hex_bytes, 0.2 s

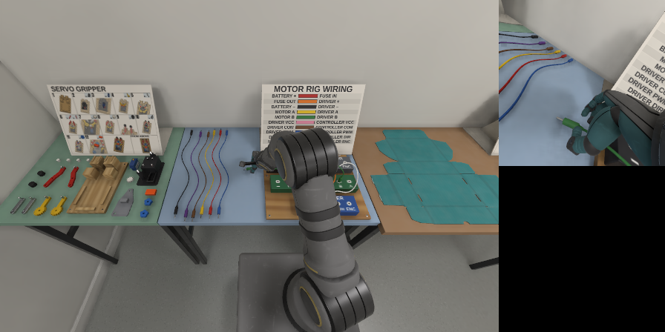R 11 678 526, -26 97 1, 6 1 100, 12, tips 14 22 90, 14 57 91, 5 36 62. Base. Head 0 52. Camera 703, 0 79 62, 100 0 0

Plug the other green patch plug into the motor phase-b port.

7FB8008008077D4822E188017F280280180580A80080D7FE800800800800800
